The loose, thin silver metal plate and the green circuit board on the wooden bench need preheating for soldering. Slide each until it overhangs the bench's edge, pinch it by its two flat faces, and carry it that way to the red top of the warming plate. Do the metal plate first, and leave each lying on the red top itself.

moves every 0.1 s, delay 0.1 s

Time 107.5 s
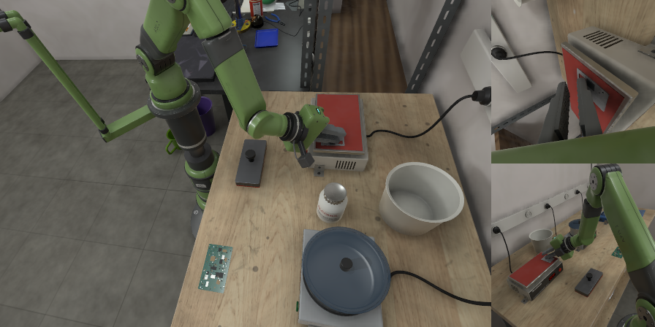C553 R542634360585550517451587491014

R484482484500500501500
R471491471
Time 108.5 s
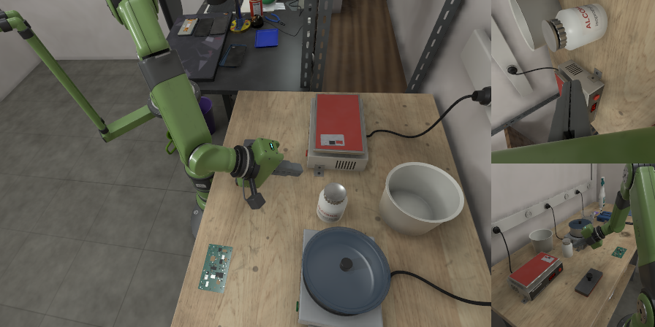C553 R511632331582555515446583490000

R462517461499500502500
R461517461499501503500
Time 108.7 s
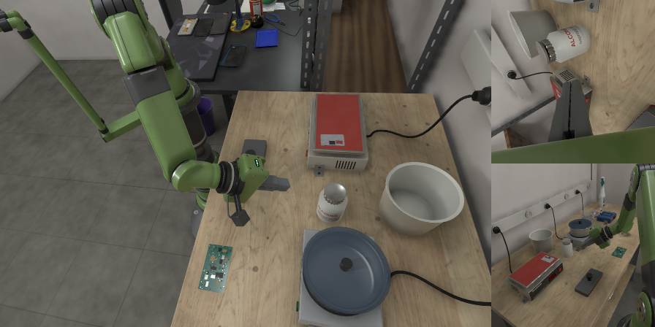C553 R503635324582556515445583490000

R462517461
R462518461500501503500
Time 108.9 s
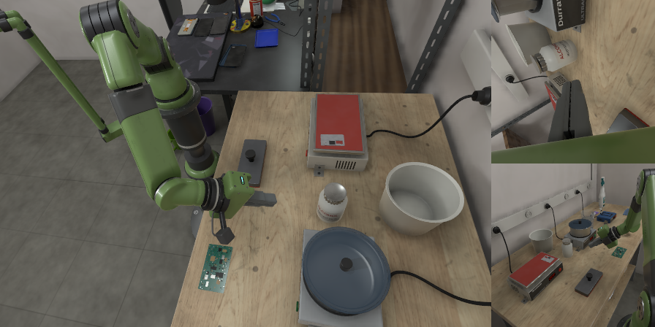C553 R493639315580558514443582490000

R462518460
R462517461499501503500
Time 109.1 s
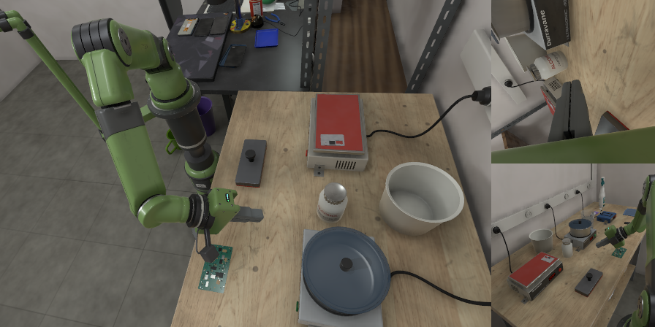C553 R488642310580559514442581490000

R463517461
R465518463499501502500
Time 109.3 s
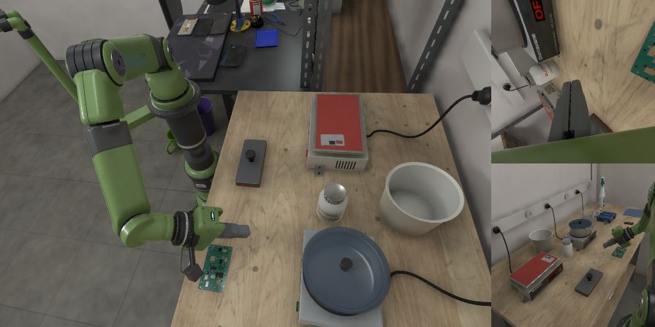C553 R480645302579560513441580490000

R471520470
R479519479
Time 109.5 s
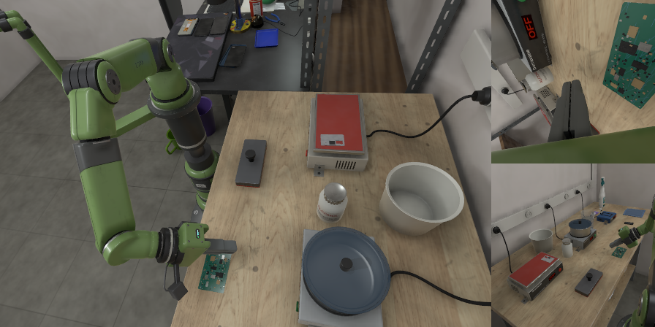C553 R471650294578561513440579490000

R489514489500500501500
hold
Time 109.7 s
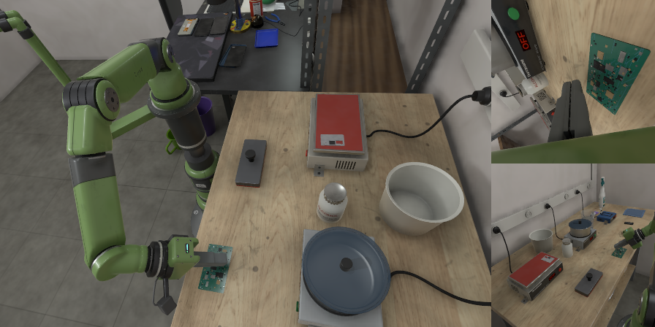C553 R469653292578561513440579490000

R500501499
hold
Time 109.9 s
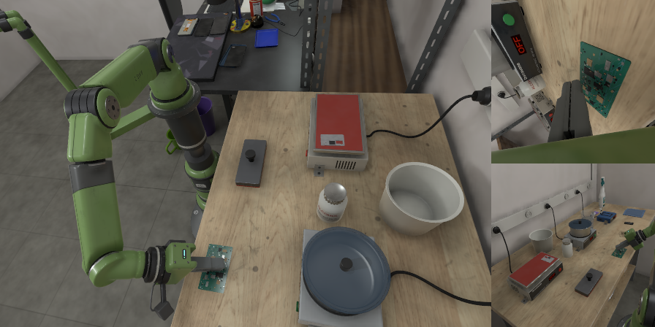C553 R468653292578562513439579490000

hold
R500503500
R500507500
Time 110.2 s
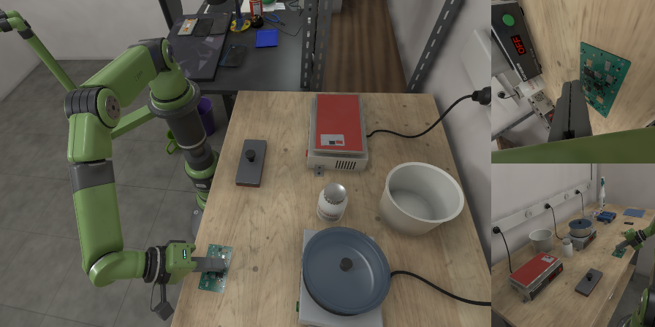C553 R468653292578562513439579490000

R500510500
R499509500
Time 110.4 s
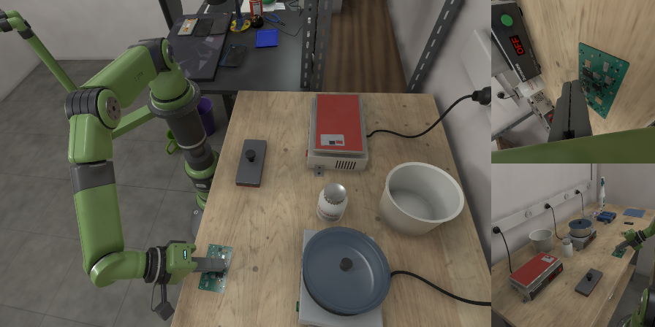C553 R468655292578562513439579490000

R491505501500500498500
R482502502500500496500
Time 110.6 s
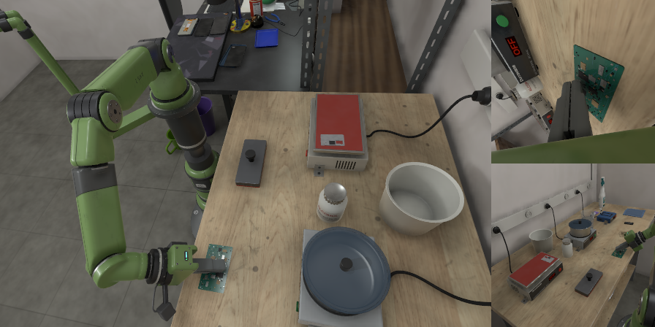C553 R468656292578561513440579490000

R475501504501500495500
R474500504501500495500
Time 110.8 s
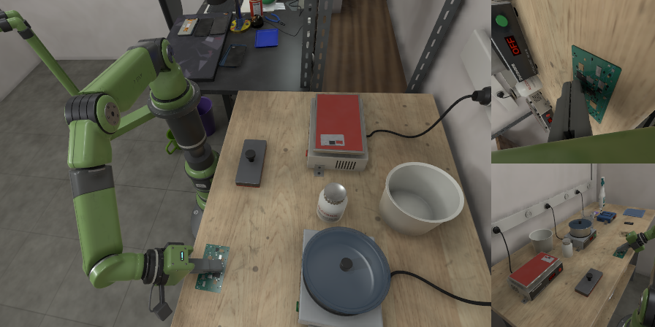C553 R463656292580558513443581490000

R474500504501500495500
R476500504501500496500
